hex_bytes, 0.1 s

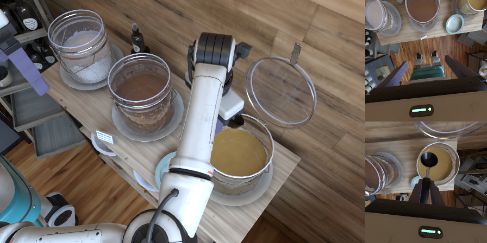R 47 611 348, 3 100 5, 60 2 -80, 26. L -343 437 385, 0 100 0, 75 0 -66, 128. Camera 886, -4 86 51, 100 4 0

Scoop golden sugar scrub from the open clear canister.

8488917B97E176F855FFD800800800800800800000
